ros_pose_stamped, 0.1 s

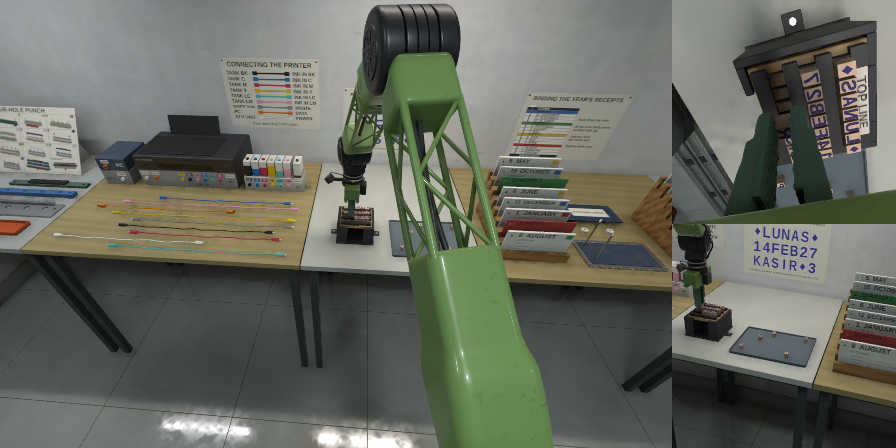R 895 210 109, 0 0 -100, 100 -1 0, 13. Base. Camera 25 201 794, 76 5 -64, 7 -100 0
pose: {position: {x: 0.8947, y: 0.2101, z: 0.1092}, orientation: {x: -0.710, y: -0.704, z: -0.001, w: 0.002}}
gripper: {position: 0.0127}
base: {forward: 0.0000, left: 0.0000, turn_left: 0.000}

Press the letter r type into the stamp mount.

pose: {position: {x: 0.8941, y: 0.2106, z: 0.1017}, orientation: {x: -0.710, y: -0.704, z: -0.001, w: 0.002}}
gripper: {position: 0.0000}
